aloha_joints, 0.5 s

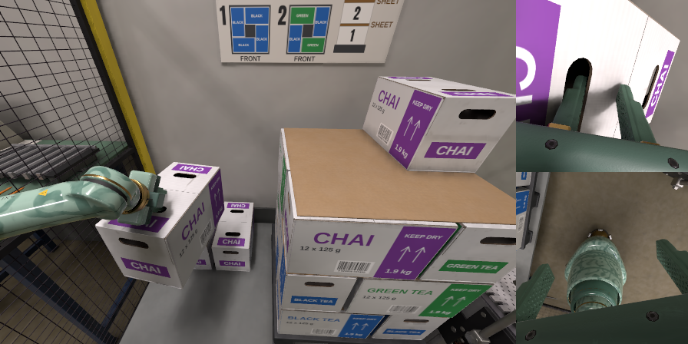R joints 52 136 -36 132 -83 91 -158, 274 -448 741, 0 1 -100, -65 -76 -1, 110. L joints 53 81 -44 135 67 -94 3, 507 397 644, 67 26 -70, 71 7 70, 33. Torso joints 224. Base. Head 17 33. Camera 204 27 997, 80 25 -55, 29 -96 0
[0.925, 1.419, -0.762, 2.358, 1.165, -1.643, 0.052, 0.30, 0.910, 2.373, -0.631, 2.306, -1.440, 1.584, -2.750, 1.00, 0.224, 0.000, 0.000, 0.000, 0.298, 0.580]

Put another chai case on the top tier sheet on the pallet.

[1.247, 1.314, -0.620, 2.212, 1.536, -1.793, -0.252, 0.27, 0.913, 2.373, -0.641, 2.307, -1.443, 1.579, -2.751, 1.00, 0.225, 0.000, 0.000, 0.000, 0.297, 0.577]
